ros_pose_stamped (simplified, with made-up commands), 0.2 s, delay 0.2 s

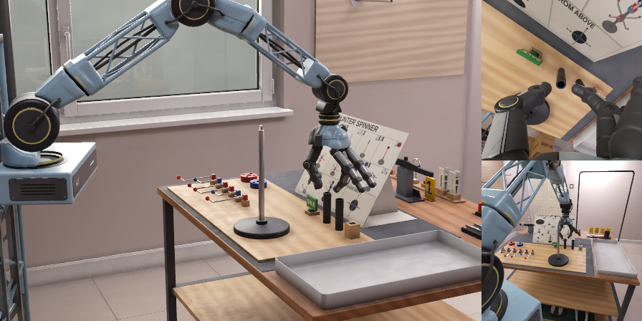R 838 205 128, 0 0 -100, 79 -61 0, 38, tips 0 -32 176, 30 125 157, 0 29 178, -30 124 157. Base. Camera 564 -1870 702, 1 97 -24, 100 -1 -1
pose: {position: {x: 0.8376, y: 0.2053, z: 0.1275}, orientation: {x: 0.897, y: 0.441, z: -0.001, w: 0.001}}
gripper: {position: 0.0376}
thumb: {thumb_x: 0.0000, thumb_y: -0.0317, thumb_z: 0.1757}
index: {index_x: 0.0303, index_y: 0.1246, index_z: 0.1568}
middle: {middle_x: 0.0000, middle_y: 0.0293, middle_z: 0.1782}
ring: {ring_x: -0.0303, ring_y: 0.1244, ring_z: 0.1567}
base: {forward: 0.0000, left: 0.0000, turn_left: 0.000}

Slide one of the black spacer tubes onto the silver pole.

pose: {position: {x: 0.8375, y: 0.2052, z: 0.0931}, orientation: {x: 0.898, y: 0.441, z: -0.001, w: 0.001}}
gripper: {position: 0.0373}
thumb: {thumb_x: 0.0000, thumb_y: -0.0312, thumb_z: 0.1757}
index: {index_x: 0.0303, index_y: 0.1241, index_z: 0.1573}
middle: {middle_x: 0.0000, middle_y: 0.0288, middle_z: 0.1779}
ring: {ring_x: -0.0303, ring_y: 0.1245, ring_z: 0.1567}
